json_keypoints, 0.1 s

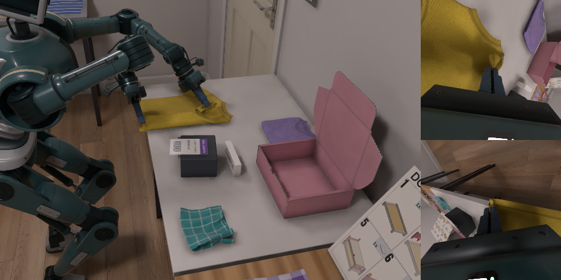R 345 -53 29, 20 -63 -75, -1 77 -64, 3. L 582 -23 54, 48 -43 -77, 27 -76 59, 3. Base. Camera 294 -1206 830, 20 76 -61, 97 -23 3
{"right": {"points": [320.5, 22.5, 119.6, 345.2, -61.7, 36.8, 345.0, -44.0, 22.0]}, "left": {"points": [524.5, 28.2, 145.9, 585.2, -32.0, 60.9, 578.9, -14.2, 47.0]}, "base": [0.0, 0.0, 0.000]}

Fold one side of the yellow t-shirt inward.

{"right": {"points": [320.0, 28.8, 114.7, 345.2, -58.7, 35.6, 345.1, -42.2, 20.5]}, "left": {"points": [521.6, 42.9, 132.6, 584.7, -17.8, 50.0, 578.4, -3.7, 37.3]}, "base": [0.1, -0.1, 0.000]}
